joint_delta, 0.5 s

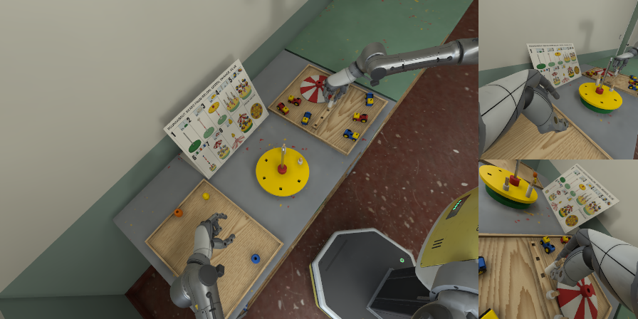R joints 29 72 -47 104 80 -37 -14, 606 -380 91, 4 3 -100, 71 70 5, 4, tips 16 35 134, 17 63 135, 7 47 76, -11 44 67. L joints 18 70 -26 105 116 -41 -8, 568 312 173, -15 -64 -75, -89 41 -18, 31, tips 13 -18 134, 17 -84 135, 7 -47 80, -11 -44 71. Torso joints 821. Base. Camera 340 355 1013, 38 -27 -89, -75 -65 -13

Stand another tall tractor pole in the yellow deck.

R482483501636315458707496t502514496i502487496m500500495r500501495 L500500500500500500500501t500500500i500500501m500500500r500500500 B500500500
